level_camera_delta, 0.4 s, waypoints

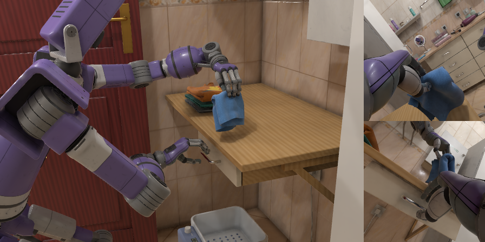R 40 546 1198, 83 50 26, 47 -87 15, 29, tips 15 25 124, 21 68 126, 4 69 126, -13 69 122. L 142 337 1215, 15 85 -51, -23 53 82, 7, tips 19 -40 122, 21 -63 126, 4 -61 126, -13 -56 122. Base. Camera 1268, -2 33 94, 100 5 0

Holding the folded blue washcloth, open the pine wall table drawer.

R507503502500500500498t500501500i500499500m500499500r500499500 L500500500500500500493t499485494i500514495m500507497r500500500 B500500500
